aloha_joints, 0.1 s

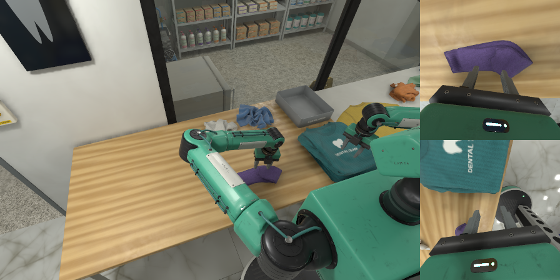R joints 100 76 -101 138 -90 87 -49, 380 -320 221, -1 0 -100, -94 -35 0, 48. L joints 89 18 -109 103 82 -76 69, 506 25 89, 2 9 -100, -30 -95 -9, 52. Torso joints 674. Base. Camera -24 441 990, 64 -19 -74, -30 -95 -2
[1.552, 0.316, -1.909, 1.805, 1.435, -1.323, 1.212, 0.48, 1.739, 1.331, -1.766, 2.408, -1.564, 1.519, -0.853, 0.44, 0.674, 0.000, 0.000, 0.000]

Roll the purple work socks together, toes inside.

[1.547, 0.408, -1.908, 1.846, 1.430, -1.293, 1.235, 0.48, 1.737, 1.332, -1.767, 2.407, -1.566, 1.518, -0.854, 0.44, 0.675, 0.000, 0.000, 0.000]
